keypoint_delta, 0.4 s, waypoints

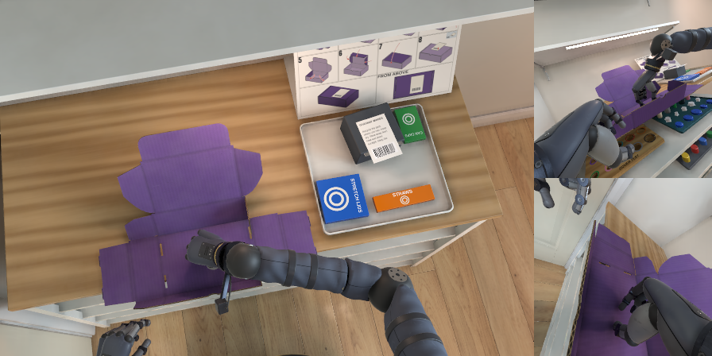R -135 1298 241, 5 99 13, -95 0 30, 11, tips 12 25 123, 16 59 123, 6 43 71, -10 40 63, -21 40 57. L -261 1260 64, 40 78 48, -3 53 -85, 18, tips 15 -23 124, 15 -70 125, 6 -43 74, -10 -41 66, -21 -40 60. Base. Camera 2115, 1 95 32, 100 -1 0

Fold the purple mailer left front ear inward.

R500512503510500496490500502t505497501i498515503m500500503r500500502l500500503 L498501503501498502501503495t500499500i500501500m500500500r500500500l500500498 B500500501
